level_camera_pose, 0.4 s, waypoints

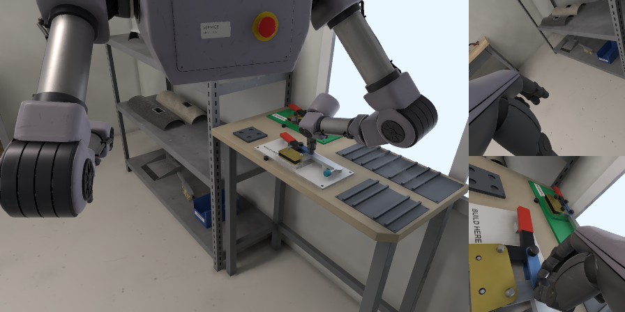R 263 581 1090, 2 100 4, 16 -4 99, 9, tips 15 33 124, 21 58 126, 5 58 125, -12 43 56, -28 40 51. L -372 512 760, 0 100 0, 36 0 -93, 96, tips 15 12 123, 26 -105 124, 5 -106 125, -16 -106 122, -40 -102 103. Base. Camera 628, 0 49 87, 100 0 0
R566645523502600504516496599009t500500500i500500500m500500500r500500500l500500500 L407628440500600500536500407096t500500500i500500500m500500500r500500500l500500500 B500500500

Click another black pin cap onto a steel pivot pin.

R566644523501600501516499599012t500499500i500501500m500501500
